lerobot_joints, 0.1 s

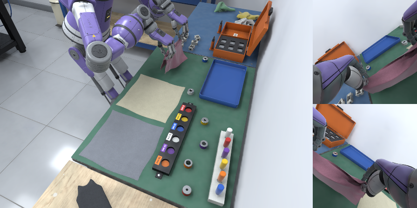R joints 76 46 -71 140 20 -97 79, 421 -99 127, 12 0 -99, 99 0 12, 4, tips 15 40 121, 21 58 124, 4 60 124, -12 57 122. L joints 43 25 -36 140 3 -105 44, 420 96 126, 11 0 -99, -99 0 -11, 0, tips 15 -46 122, 21 -58 126, 4 -56 125, -13 -52 122. Torso joints 437. Base. Camera 723 -944 731, -27 63 -73, 92 39 0
{"right_j1.pos": 75.7, "right_j2.pos": 45.6, "right_j3.pos": -71.4, "right_j4.pos": 140.0, "right_j5.pos": 19.8, "right_j6.pos": -97.1, "right_j7.pos": 78.8, "right_grip.pos": 4, "right_thumb_x.pos": 15.3, "right_thumb_y.pos": 40.4, "right_thumb_z.pos": 121.5, "right_index_x.pos": 21.3, "right_index_y.pos": 58.1, "right_index_z.pos": 123.8, "right_middle_x.pos": 4.0, "right_middle_y.pos": 60.1, "right_middle_z.pos": 124.5, "right_ring_x.pos": -12.3, "right_ring_y.pos": 56.6, "right_ring_z.pos": 121.6, "left_j1.pos": 43.2, "left_j2.pos": 25.0, "left_j3.pos": -36.4, "left_j4.pos": 139.7, "left_j5.pos": 3.0, "left_j6.pos": -104.5, "left_j7.pos": 43.7, "left_grip.pos": 0, "left_thumb_x.pos": 15.2, "left_thumb_y.pos": -45.5, "left_thumb_z.pos": 121.9, "left_index_x.pos": 21.1, "left_index_y.pos": -58.0, "left_index_z.pos": 125.7, "left_middle_x.pos": 3.7, "left_middle_y.pos": -56.3, "left_middle_z.pos": 124.6, "left_ring_x.pos": -12.6, "left_ring_y.pos": -52.1, "left_ring_z.pos": 121.8, "t1.pos": 437.1, "forward.pos": 0.0, "left.pos": 0.0, "turn_left.pos": 0.0}

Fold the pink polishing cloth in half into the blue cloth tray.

{"right_j1.pos": 77.1, "right_j2.pos": 45.4, "right_j3.pos": -70.6, "right_j4.pos": 140.2, "right_j5.pos": 19.5, "right_j6.pos": -97.5, "right_j7.pos": 78.2, "right_grip.pos": 0, "right_thumb_x.pos": 15.5, "right_thumb_y.pos": 43.0, "right_thumb_z.pos": 120.6, "right_index_x.pos": 21.0, "right_index_y.pos": 56.5, "right_index_z.pos": 123.3, "right_middle_x.pos": 4.0, "right_middle_y.pos": 60.1, "right_middle_z.pos": 123.7, "right_ring_x.pos": -12.4, "right_ring_y.pos": 56.8, "right_ring_z.pos": 121.6, "left_j1.pos": 45.1, "left_j2.pos": 24.6, "left_j3.pos": -35.9, "left_j4.pos": 139.8, "left_j5.pos": 2.8, "left_j6.pos": -104.6, "left_j7.pos": 43.2, "left_grip.pos": 0, "left_thumb_x.pos": 15.9, "left_thumb_y.pos": -49.3, "left_thumb_z.pos": 120.7, "left_index_x.pos": 20.5, "left_index_y.pos": -50.3, "left_index_z.pos": 122.9, "left_middle_x.pos": 4.0, "left_middle_y.pos": -54.1, "left_middle_z.pos": 123.6, "left_ring_x.pos": -12.6, "left_ring_y.pos": -52.0, "left_ring_z.pos": 121.9, "t1.pos": 437.3, "forward.pos": -0.1, "left.pos": 0.0, "turn_left.pos": 0.0}
